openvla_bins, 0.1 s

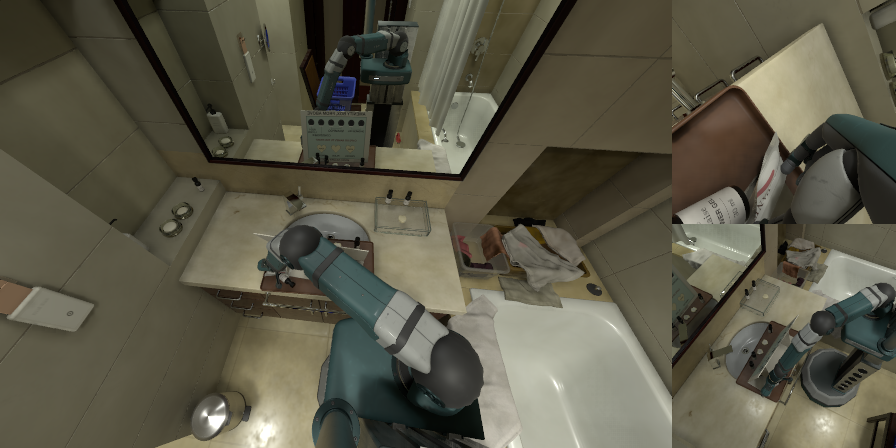R -281 202 1024, 20 28 94, -97 -6 23, 37, tips 15 9 124, 13 78 124, 7 43 75. Base. Head 8 55. Camera 1755, 0 -58 -82

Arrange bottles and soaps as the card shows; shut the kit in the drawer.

128 128 128 128 128 128 122 128 128 128 129 130 128 128 128 128 128 128 128 128 128
